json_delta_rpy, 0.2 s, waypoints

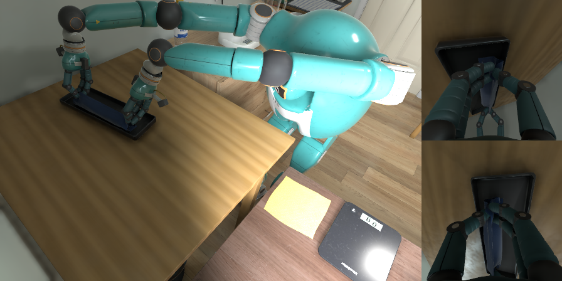R 706 -446 49, 23 3 -97, -91 -34 -22, 0, tips 0 -10 146, 12 3 147, -12 3 147. L 630 -236 45, 45 -16 -88, 86 34 38, 0, tips 0 9 145, 12 -3 147, -12 -3 147. Base. Camera 864 375 622, -47 -49 -73, -76 64 6

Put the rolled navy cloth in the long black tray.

{"right": {"position": {"x": -9.2, "y": -3.7, "z": -5.2}, "rotation": {"roll": 1.1, "pitch": 1.2, "yaw": 0.5}, "thumb": {"thumb_x": 0.0, "thumb_y": 12.3, "thumb_z": -5.5}, "index": {"index_x": 0.0, "index_y": -9.3, "index_z": -4.2}, "middle": {"middle_x": 0.0, "middle_y": -10.3, "middle_z": -4.9}}, "left": {"position": {"x": -8.7, "y": -2.9, "z": -5.2}, "rotation": {"roll": 0.0, "pitch": 0.8, "yaw": 0.2}, "thumb": {"thumb_x": 0.0, "thumb_y": -10.9, "thumb_z": -4.8}, "index": {"index_x": 0.0, "index_y": 8.4, "index_z": -4.0}, "middle": {"middle_x": 0.0, "middle_y": 10.8, "middle_z": -5.1}}}
